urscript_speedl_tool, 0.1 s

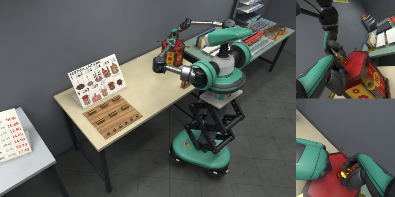R 265 1078 1892, 0 100 -1, -79 0 61, 23, tips 15 27 124, 24 65 125, 6 66 125, -11 43 56, -22 42 51. L 252 1109 1818, 8 89 44, -16 45 -88, 0, tips 21 -44 80, 17 -48 125, 6 -44 74, -10 -40 67, -22 -39 60. Base. Camera 1323, 2 69 72, 100 -3 0

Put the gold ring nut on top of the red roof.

speedl(in_tool([0.018, 0.005, -0.004, -0.01, 0.01, 0.42]), a=5) # right
rq_move(234) # right
set_thumb([0.000, 0.000, 0.000]) # right
set_index([0.006, -0.004, -0.010]) # right
set_middle([0.001, -0.009, -0.006]) # right
set_ring([0.000, 0.000, 0.000]) # right
set_little([0.000, 0.000, 0.000]) # right
speedl(in_tool([0.000, 0.000, 0.000, 0.00, 0.00, 0.00]), a=5) # left
rq_move(255) # left
set_thumb([0.000, 0.000, 0.000]) # left
set_index([0.000, 0.000, 0.000]) # left
set_middle([0.000, 0.000, 0.000]) # left
set_ring([0.000, 0.000, 0.000]) # left
set_little([0.000, 0.000, 0.000]) # left
set_base([0.000, 0.000, 0.00])
